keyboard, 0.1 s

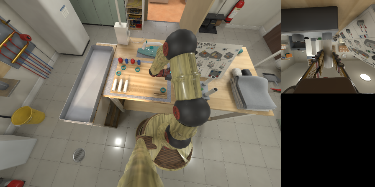R 380 655 414, 99 11 -13, 13 -1 99, 29. Base. Camera 796, 0 92 38, 100 0 0

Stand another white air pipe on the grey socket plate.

> z15
